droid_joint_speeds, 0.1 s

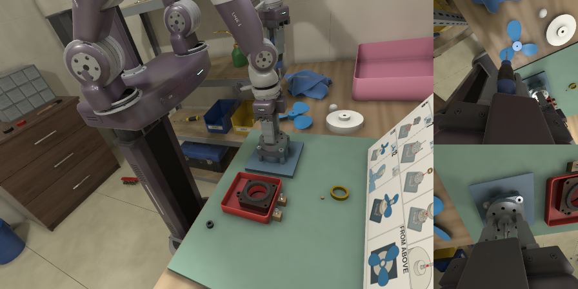R joints -27 31 38 90 0 21 27, 397 -20 104, 0 0 -100, -2 -100 0, 39. L joints 11 -5 40 108 0 37 40, 352 243 256, 0 0 -100, 77 -63 0, 29. Torso joints 804. Base. Camera 584 -545 497, -49 66 -57, 87 43 -24

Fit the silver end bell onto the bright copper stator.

[0.00, -0.42, -0.13, 0.24, -0.01, 0.31, 0.01, 0.58, 0.00, -0.01, 0.00, 0.01, 0.00, 0.00, 0.00, 1.00, 0.000, 0.000, 0.000, 0.00]
